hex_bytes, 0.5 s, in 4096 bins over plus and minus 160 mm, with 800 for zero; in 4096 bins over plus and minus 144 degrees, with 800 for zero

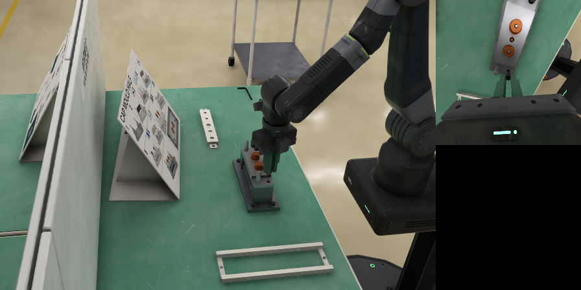R 174 797 1071, 0 100 0, 86 0 51, 11. Base. Camera 917, 2 56 83, 100 -4 0

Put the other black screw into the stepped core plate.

7F27FD88B800800800FF3800800800
